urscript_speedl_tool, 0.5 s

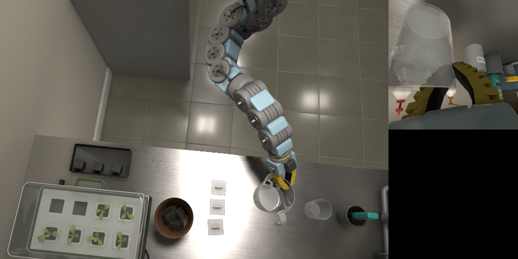R 322 1068 104, 32 71 -63, 79 17 59, 1. Base. Camera 1185, 1 96 27, 100 -1 0

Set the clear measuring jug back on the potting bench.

speedl(in_tool([0.001, 0.001, 0.000, 0.01, 0.01, -0.02]), a=5)
rq_move(121)
set_base([0.000, 0.000, 0.000])
